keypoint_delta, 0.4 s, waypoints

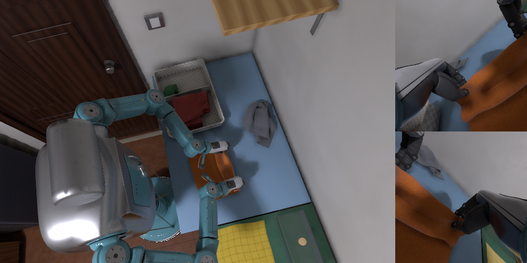R 107 1184 193, 24 97 8, 92 -25 30, 4, tips 17 30 125, 26 48 125, 3 49 126. L 50 1185 362, 24 97 8, -92 25 -31, 6, tips 14 -35 124, 22 -55 126, 3 -56 127. Base. Camera 2044, -7 93 37, 100 7 0

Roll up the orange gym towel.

R468500490561481520549473516t500524492i493488495m501492495 L469499489561480522547473517t502481493i498513495m501508496 B499500500
